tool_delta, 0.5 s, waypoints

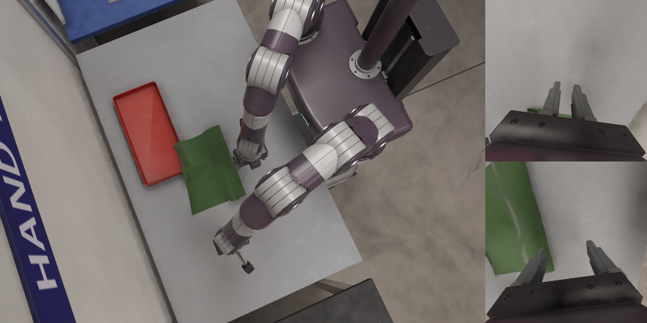R 8 1391 315, 0 100 -1, 92 1 39, 76. L -47 1380 54, 0 100 0, -92 1 -39, 24. Base. Camera 1462, -1 98 22, 100 1 0

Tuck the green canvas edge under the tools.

R500499500 L500500500 B574456497
